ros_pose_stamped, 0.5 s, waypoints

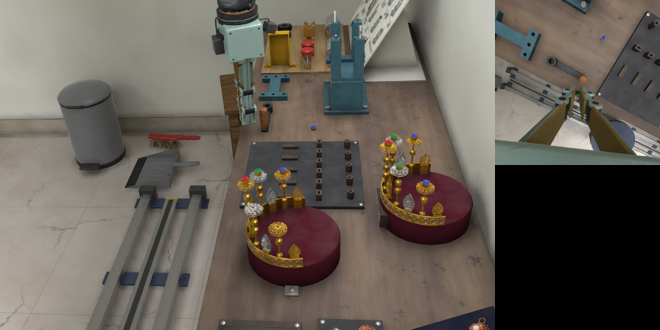R 477 704 53, 1 1 -100, 35 -94 0, 11. Camera 657 -476 730, -13 81 -57, 99 11 -8
pose: {position: {x: 0.4766, y: 0.7038, z: 0.0527}, orientation: {x: -0.984, y: -0.175, z: -0.003, w: 0.002}}
gripper: {position: 0.0108}

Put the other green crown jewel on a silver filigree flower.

pose: {position: {x: 0.4908, y: 0.6036, z: 0.1605}, orientation: {x: -0.984, y: -0.175, z: 0.000, w: 0.001}}
gripper: {position: 0.0000}
